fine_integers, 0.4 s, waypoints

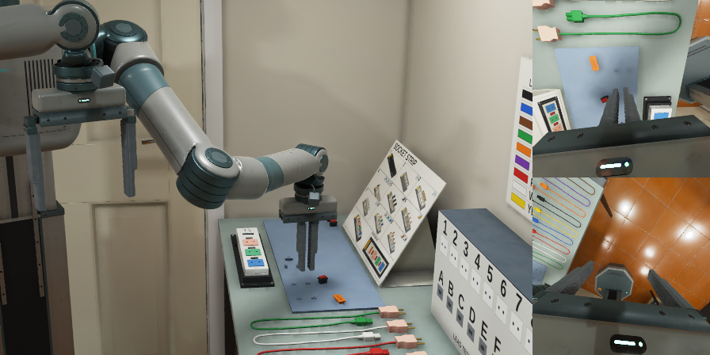R 626 -15 434, 0 0 -100, 0 -100 0, 128. L 330 585 74, -1 0 -100, -28 -96 1, 12. Base. Camera 1716 -318 803, -83 47 -30, 49 87 1
62591,-1474,43400,31406,-8,-30,12800,32973,58526,7400,31057,-4390,-96,1164,0,0,0

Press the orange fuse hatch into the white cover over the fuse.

62600,-1497,43386,31413,-6,-18,12800,40562,62354,5797,31233,-3393,-30,1164,-11,1,5
